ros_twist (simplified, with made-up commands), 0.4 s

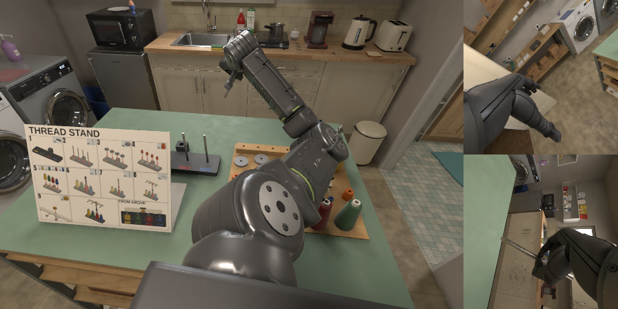R 175 -788 320, -27 -60 -75, 82 -55 15, 0, tips 15 30 91, 16 45 92, 5 38 54, -8 35 49, -17 33 45. L 447 158 468, 0 0 -100, -100 0 0, 81, tips 13 10 103, 18 -89 104, 3 -90 105, -11 -90 102, -24 -88 86. Base. Head -80 42. Camera 66 -84 616, 13 -73 -67, -98 -17 0

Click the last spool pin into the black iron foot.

right_twist: {linear: {x: -0.054, y: 0.001, z: -0.176}, angular: {x: -0.50, y: 0.38, z: 0.18}}
right_gripper: {position: 0.000}
right_thumb: {thumb_x: 0.000, thumb_y: 0.000, thumb_z: 0.000}
right_index: {index_x: 0.000, index_y: 0.000, index_z: 0.000}
right_middle: {middle_x: 0.000, middle_y: 0.000, middle_z: 0.000}
right_ring: {ring_x: 0.000, ring_y: 0.000, ring_z: 0.000}
right_little: {little_x: 0.000, little_y: 0.000, little_z: 0.000}
left_twist: {linear: {x: -0.002, y: 0.000, z: 0.001}, angular: {x: 0.00, y: 0.00, z: 0.00}}
left_gripper: {position: 0.081}
left_thumb: {thumb_x: 0.000, thumb_y: 0.000, thumb_z: 0.000}
left_index: {index_x: 0.000, index_y: 0.000, index_z: 0.000}
left_middle: {middle_x: 0.000, middle_y: 0.000, middle_z: 0.000}
left_ring: {ring_x: 0.000, ring_y: 0.000, ring_z: 0.000}
left_little: {little_x: 0.000, little_y: 0.000, little_z: 0.000}
cmd_vel: {linear: {x: 0.000, y: 0.000}, angular: {z: 0.000}}
head: {pan: 0.00, tilt: 0.00}
